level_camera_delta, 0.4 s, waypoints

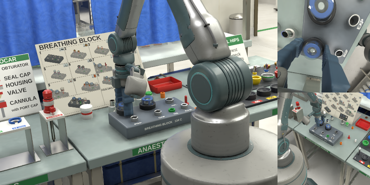R -77 608 1498, 0 100 0, 42 0 -91, 58. Base. Camera 673, -2 34 94, 100 6 0

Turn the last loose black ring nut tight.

R475500500499602499495 B500500500
